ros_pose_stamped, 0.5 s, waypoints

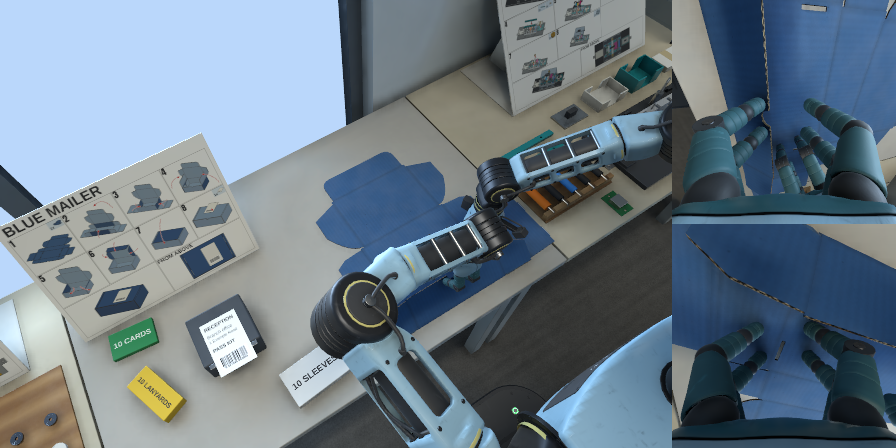R 460 -110 798, 0 0 -100, -33 94 0, 40, tips 18 -28 131, 19 28 131, -19 29 131, -19 -28 131. L 427 3 842, 25 0 -97, 97 -1 25, 39, tips 19 28 131, 19 -27 131, -19 -27 130, -19 28 131. Base. Camera 133 382 1752, 48 -22 -85, -51 -86 -6
right_pose: {position: {x: 0.4604, y: -0.1102, z: 0.7976}, orientation: {x: -0.169, y: 0.986, z: 0.001, w: 0.002}}
right_gripper: {position: 0.0404}
right_thumb: {thumb_x: 0.0185, thumb_y: -0.0284, thumb_z: 0.1311}
right_index: {index_x: 0.0186, index_y: 0.0281, index_z: 0.1311}
right_middle: {middle_x: -0.0186, middle_y: 0.0286, middle_z: 0.1313}
right_ring: {ring_x: -0.0186, ring_y: -0.0281, ring_z: 0.1306}
left_pose: {position: {x: 0.4271, y: 0.0029, z: 0.8422}, orientation: {x: 0.704, y: 0.699, z: 0.090, w: 0.089}}
left_gripper: {position: 0.0390}
left_thumb: {thumb_x: 0.0185, thumb_y: 0.0280, thumb_z: 0.1310}
left_index: {index_x: 0.0186, index_y: -0.0273, index_z: 0.1305}
left_middle: {middle_x: -0.0186, middle_y: -0.0272, middle_z: 0.1305}
left_ring: {ring_x: -0.0186, ring_y: 0.0276, ring_z: 0.1314}
base: {forward: 0.0000, left: 0.0000, turn_left: 0.000}

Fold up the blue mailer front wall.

right_pose: {position: {x: 0.4599, y: -0.1105, z: 0.7857}, orientation: {x: -0.174, y: 0.985, z: 0.001, w: 0.001}}
right_gripper: {position: 0.0474}
right_thumb: {thumb_x: 0.0176, thumb_y: -0.0290, thumb_z: 0.1320}
right_index: {index_x: 0.0186, index_y: 0.0355, index_z: 0.1326}
right_middle: {middle_x: -0.0186, middle_y: 0.0336, middle_z: 0.1323}
right_ring: {ring_x: -0.0186, ring_y: -0.0284, ring_z: 0.1307}
left_pose: {position: {x: 0.3683, y: 0.0036, z: 0.8479}, orientation: {x: 0.702, y: 0.698, z: 0.098, w: 0.098}}
left_gripper: {position: 0.0349}
left_thumb: {thumb_x: 0.0186, thumb_y: 0.0277, thumb_z: 0.1313}
left_index: {index_x: 0.0186, index_y: -0.0232, index_z: 0.1301}
left_middle: {middle_x: -0.0186, middle_y: -0.0239, middle_z: 0.1302}
left_ring: {ring_x: -0.0186, ring_y: 0.0278, ring_z: 0.1314}
base: {forward: 0.0002, left: 0.0001, turn_left: 0.000}
